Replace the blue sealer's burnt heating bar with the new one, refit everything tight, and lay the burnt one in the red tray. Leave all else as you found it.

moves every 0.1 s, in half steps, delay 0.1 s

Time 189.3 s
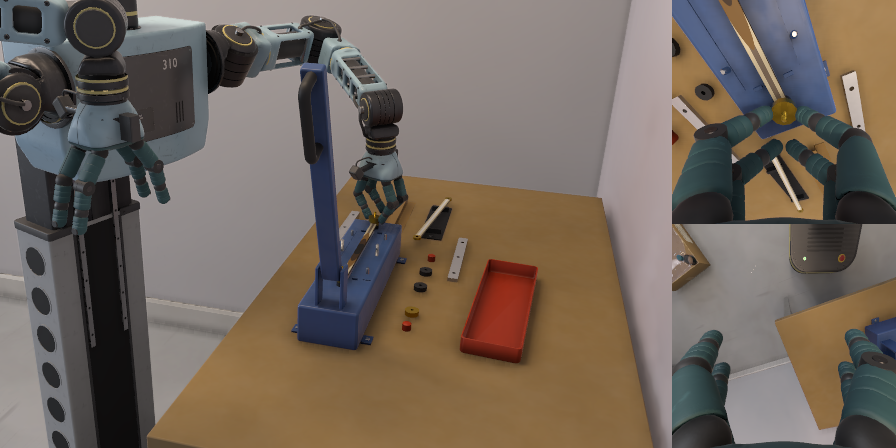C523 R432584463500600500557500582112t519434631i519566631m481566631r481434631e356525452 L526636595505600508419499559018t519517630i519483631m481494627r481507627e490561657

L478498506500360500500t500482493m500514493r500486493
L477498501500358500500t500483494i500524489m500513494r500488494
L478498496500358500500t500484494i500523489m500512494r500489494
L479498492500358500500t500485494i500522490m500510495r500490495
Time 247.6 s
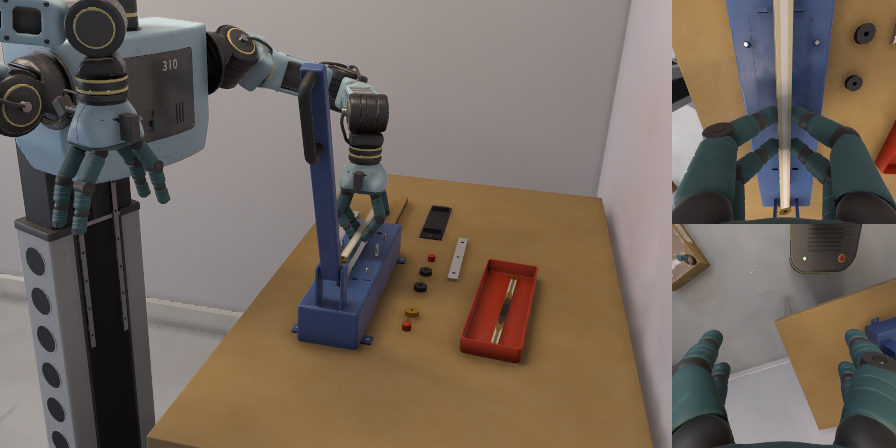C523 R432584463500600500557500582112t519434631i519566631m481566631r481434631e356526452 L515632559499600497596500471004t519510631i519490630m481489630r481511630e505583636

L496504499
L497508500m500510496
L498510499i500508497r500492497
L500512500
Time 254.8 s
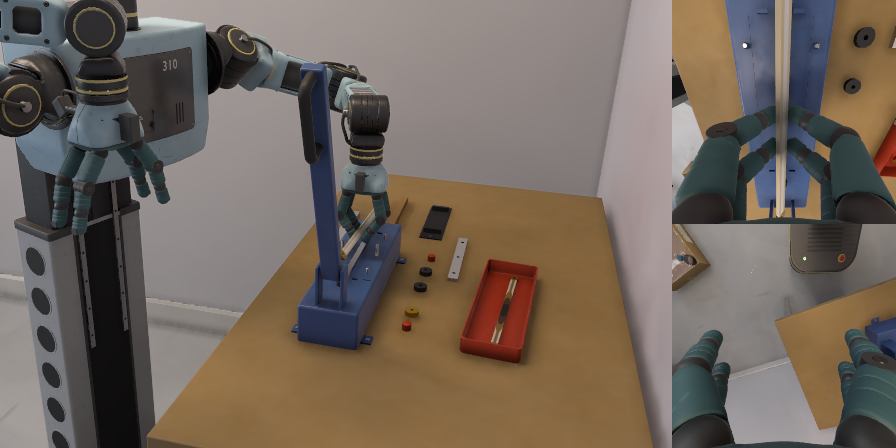C523 R432584463500600500557500582112t519434631i519566631m481566631r481434631e356526452 L515632559499600497596500474003t519510631i519490631m481490631r481510631e504583637

L496502492500496500500
L496508495
L497510500
L497512500
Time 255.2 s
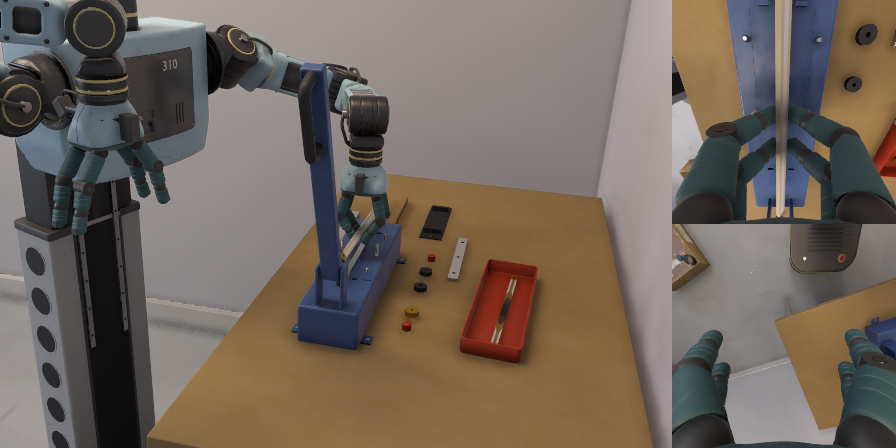C523 R432584463500600500557500582112t519434631i519566631m481566631r481434631e356526452 L515633558499600497597500475003t519510631i519490631m481490631r481510631e505584635

L499510502
L499512502
L499512502
L499512502
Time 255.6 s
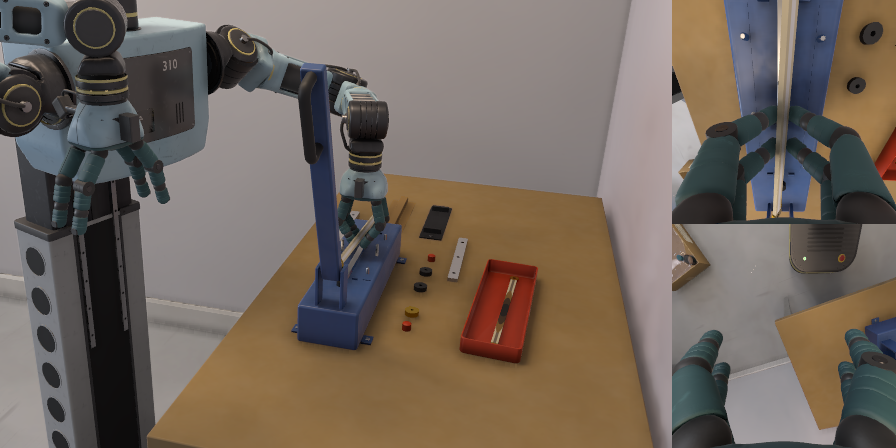C523 R432584463500600500557500582112t519434631i519566631m481566631r481434631e356526452 L515635558499600497597500475003t519510631i519490631m481490631r481510631e504584635

L499510502t500499500
L497510500
L497512500
L499512502
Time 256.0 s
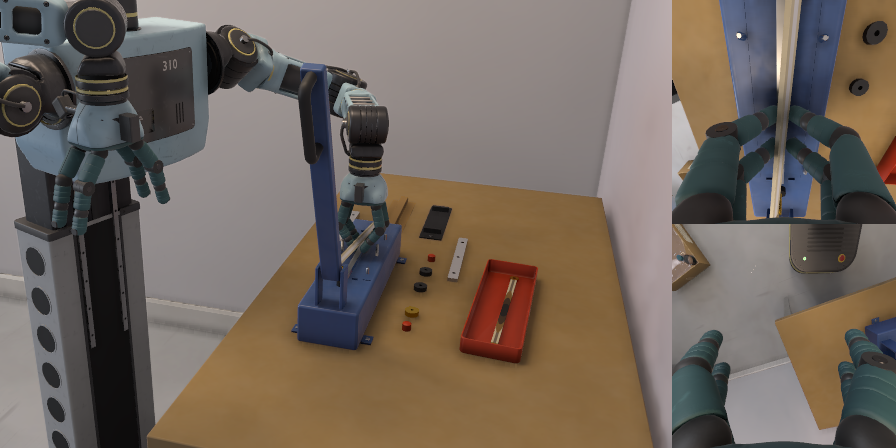C523 R432584463500600500557500582112t519434631i519566631m481566631r481434631e356526452 L515637558499600497597500475003t519510631i519490631m481490631r481510631e504585635

L499508502
Lm500501500
hold
hold
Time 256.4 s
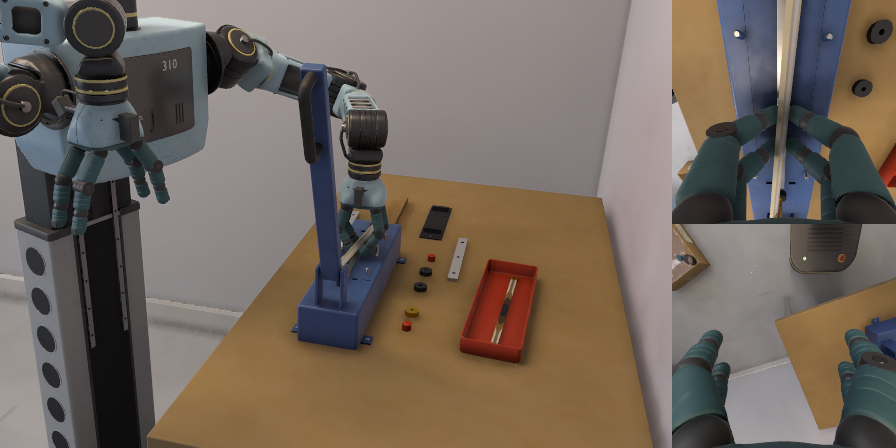C523 R432584463500600500557500582112t519434631i519566631m481566631r481434631e356526452 L515638558499600497597500475003t519510631i519491631m481490631r481510631e504585635

Lt500499499i500499501
Lt500509499i500488501m500491500r500510500
Lt500512499i500485500m500488500
L499500502t500510500i500485500m500488500r500509500
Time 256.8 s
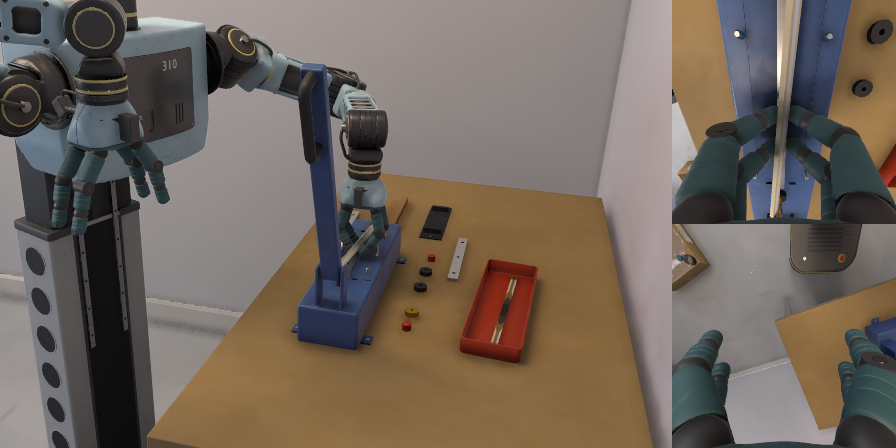C523 R432584463500600500557500582112t519434631i519566631m481566631r481434631e356526452 L515638558499600497597500475006t519512631i519489631m481489631r481511631e504585635

Lt500504500i500495500m500495500
Lt500500501i500501500m500499500
Lm500501500
L499498502
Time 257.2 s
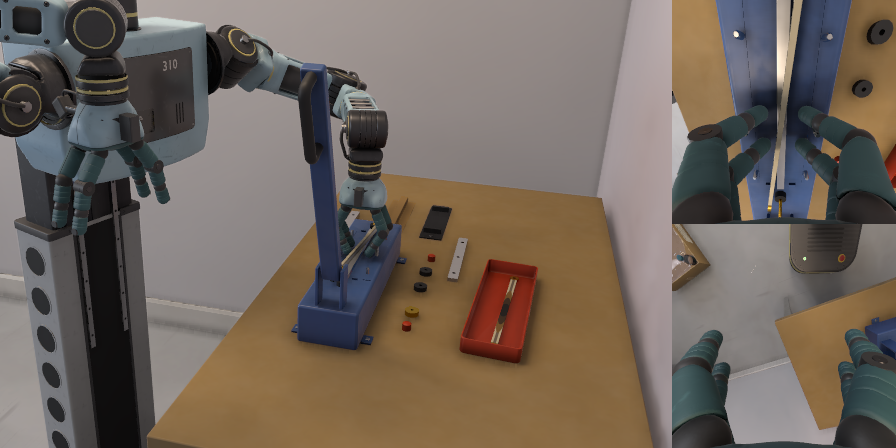C523 R432584463500600500557500582112t519434631i519566631m481566631r481434631e356526452 L515639558499600497597500475026t519521631i519478631m481479631r481520631e504585636

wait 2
L498498503501508498500
L496496505504514498500
L495496506504518498500
L495496504506518499500
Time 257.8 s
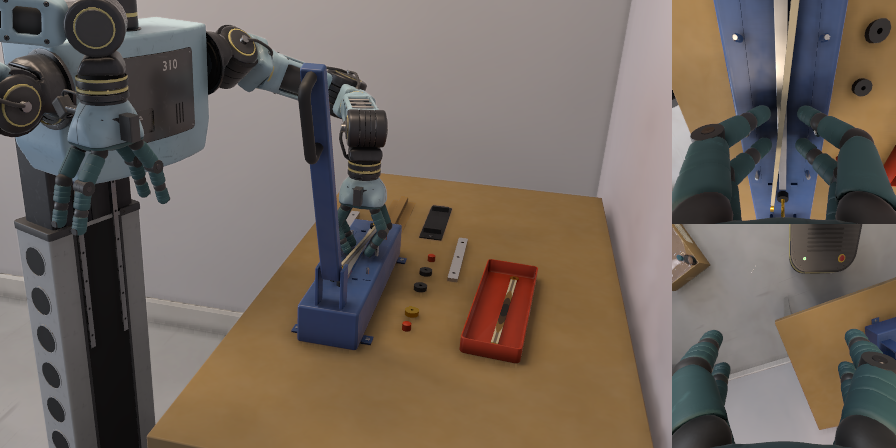C523 R432584463500600500557500582112t519434631i519566631m481566631r481434631e356526452 L515638558500600498596500472024t519520631i519480631m481480631r481520631e504585636

L495498504503514500500
hold
hold
L499500502
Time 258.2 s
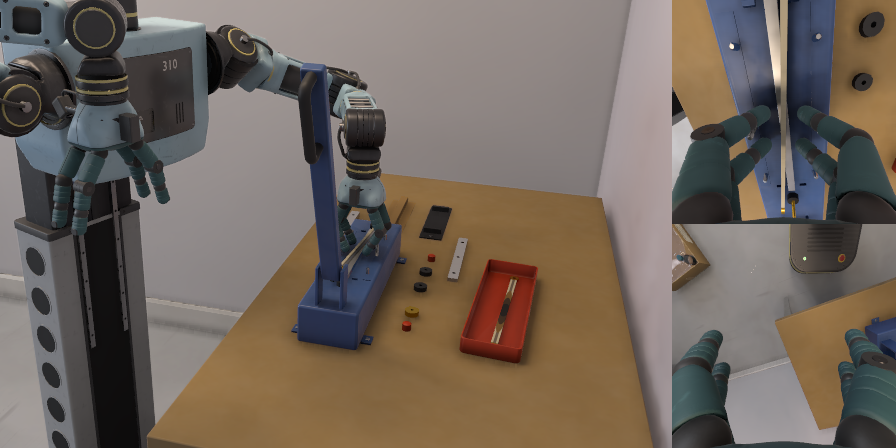C523 R432584463500600500557500582112t519434631i519566631m481566631r481434631e356526452 L514638559500600500593500463024t519520631i519480631m481480631r481520631e504585635

hold
Lt500494500i500505500m500505500r500495500
hold
Lt500494500m500505500
Lt500494500i500505500m500505500r500495500
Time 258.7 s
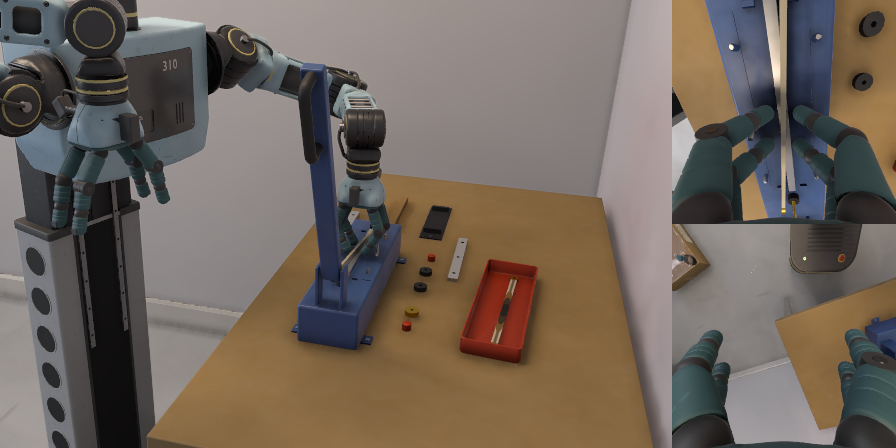C523 R432584463500600500557500582112t519434631i519566631m481566631r481434631e356526452 L514638559500600500593500463016t519515631i519483631m481483631r481516631e504585635

Lt500494500i500505500m500505500r500495500
Lt500494500m500505500r500495500
Lt500494500i500505500m500505500r500495500
Lt500495500i500505500m500505500r500495500
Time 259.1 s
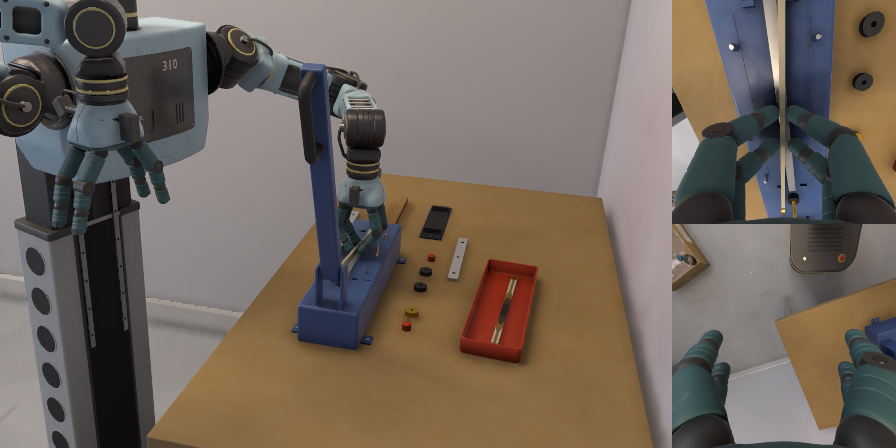C523 R432584463500600500557500582112t519434631i519566631m481566631r481434631e356526452 L514638559500600500593500463004t519508632i519488631m481489631r481511631e504585635

Lt500499499i500500501m500501500r500495500
Li500499500r500495500
Lt500494497i500506497m500506497r500496498
Lt500491497i500512495m500512495r500493496
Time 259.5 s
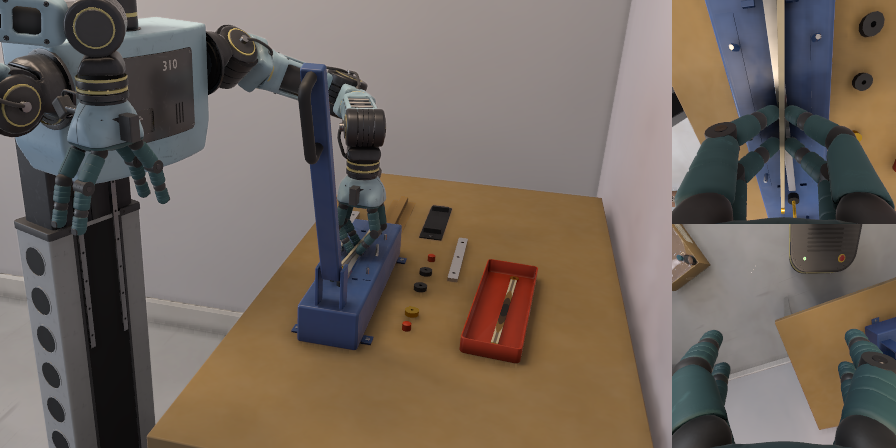C523 R432584463500600500557500582112t519434631i519566631m481566631r481434631e356526452 L514638559500600500593500463003t519507631i519488632m481489632r481508632e504585635

Lt500489496i500516493m500516493r500488494
Lr500488494
Li500514494m500514494
Li500513494
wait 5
L497494500
L497488500
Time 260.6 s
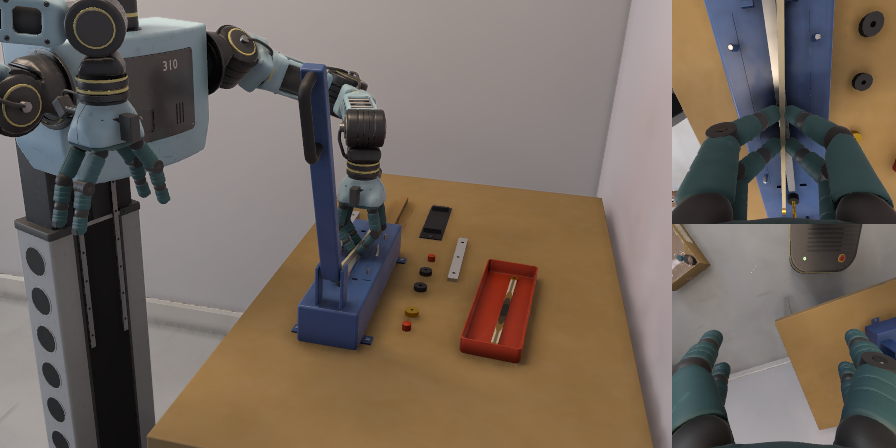C523 R432584463500600500557500582112t519434631i519566631m481566631r481434631e356526452 L514638559500600500593500463000t519506632i519490631m481491631r481507631e504585635

L497478500
L499472502
L499466502
L499462502
